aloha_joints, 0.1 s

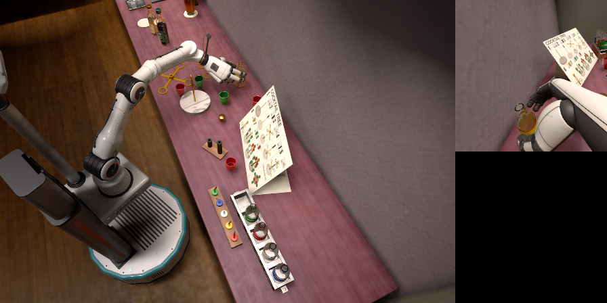R joints -9 46 61 -86 74 140, 911 -74 114, 76 -20 -62, -26 -97 0, 70, tips 22 21 177, 34 112 178, 9 112 178, -14 57 94, -31 55 84. Torso joints 403. Base. Camera -50 -840 1235, 40 35 -85, 65 -76 -1
[-0.161, 0.806, 1.072, -1.496, 1.289, 2.438, 0.51, 0.022, 0.021, 0.177, 0.034, 0.112, 0.178, 0.009, 0.112, 0.178, -0.014, 0.057, 0.094, -0.031, 0.055, 0.084, 0.403, 0.000, 0.000, 0.000]

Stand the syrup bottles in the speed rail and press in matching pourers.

[-0.157, 0.834, 1.046, -1.499, 1.278, 2.447, 0.45, 0.022, 0.030, 0.176, 0.033, 0.108, 0.177, 0.009, 0.108, 0.177, -0.014, 0.057, 0.092, -0.030, 0.055, 0.082, 0.403, 0.000, 0.000, 0.000]
